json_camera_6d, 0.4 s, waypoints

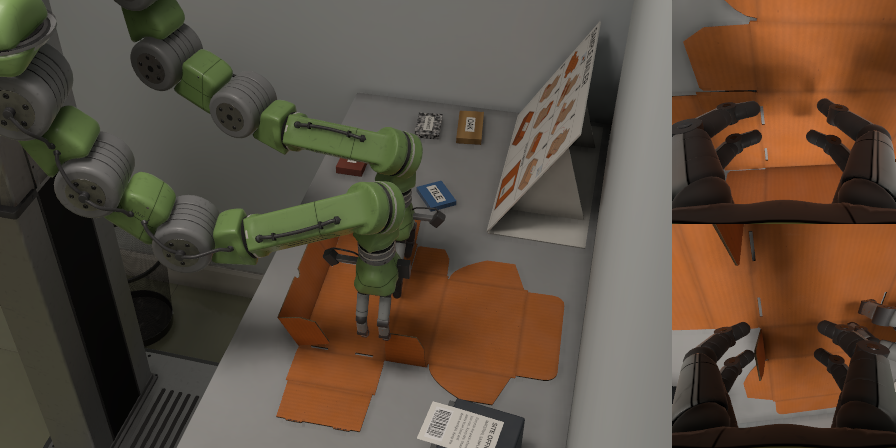R 77 149 1621, 8 69 72, 24 -71 66, 75, tips 19 -45 147, 18 45 146, -18 45 146, -18 -46 146. L 108 79 1773, 3 80 61, -27 59 -76, 60, tips 18 44 145, 18 -32 133, -18 -33 134, -18 35 136. Base. Camera 1253, -4 -76 -65
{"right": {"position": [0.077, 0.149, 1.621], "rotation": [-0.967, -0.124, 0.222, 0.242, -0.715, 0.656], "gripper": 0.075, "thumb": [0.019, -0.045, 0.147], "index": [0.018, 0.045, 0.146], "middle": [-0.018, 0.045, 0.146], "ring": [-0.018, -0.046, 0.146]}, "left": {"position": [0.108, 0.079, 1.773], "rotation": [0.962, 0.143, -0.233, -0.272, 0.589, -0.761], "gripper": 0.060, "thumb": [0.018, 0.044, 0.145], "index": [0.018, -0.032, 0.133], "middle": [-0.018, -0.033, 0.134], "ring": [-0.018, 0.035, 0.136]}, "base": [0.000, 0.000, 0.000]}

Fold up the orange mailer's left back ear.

{"right": {"position": [0.047, 0.131, 1.685], "rotation": [-0.967, -0.130, 0.219, 0.251, -0.637, 0.729], "gripper": 0.076, "thumb": [0.019, -0.046, 0.147], "index": [0.018, 0.046, 0.147], "middle": [-0.018, 0.046, 0.147], "ring": [-0.018, -0.046, 0.147]}, "left": {"position": [0.143, 0.056, 1.799], "rotation": [0.964, 0.136, -0.231, -0.267, 0.544, -0.796], "gripper": 0.038, "thumb": [0.018, 0.027, 0.131], "index": [0.018, -0.026, 0.130], "middle": [-0.018, -0.026, 0.131], "ring": [-0.018, 0.026, 0.131]}, "base": [0.000, 0.000, 0.000]}
